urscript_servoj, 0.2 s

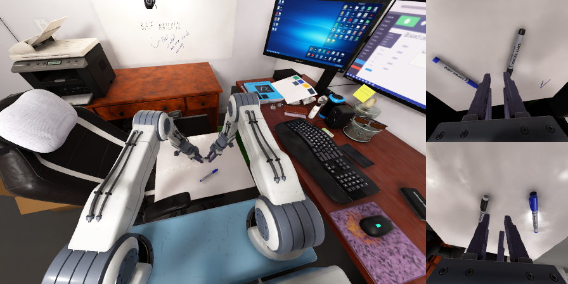R joints 2 73 87 -117 -27 28, 760 -106 597, 11 40 -91, -99 0 -12, 29. L joints -16 77 78 -119 -27 49, 764 -51 597, 7 -43 -90, 100 0 8, 26. Torso joints 622. Camera 237 -16 1361, 65 -14 -75, -21 -98 0
servoj([0.0428, 1.2816, 1.5259, -2.0475, -0.4770, 0.4829]) # right
rq_move(162) # right
servoj([-0.2727, 1.3364, 1.3629, -2.0708, -0.4708, 0.8514]) # left
rq_move(173) # left
set_torso([0.622])

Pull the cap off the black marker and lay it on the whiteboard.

servoj([0.0145, 1.2973, 1.4734, -1.9977, -0.4351, 0.6208]) # right
servoj([-0.2295, 1.4317, 1.0913, -2.3835, -0.6410, 1.0036]) # left
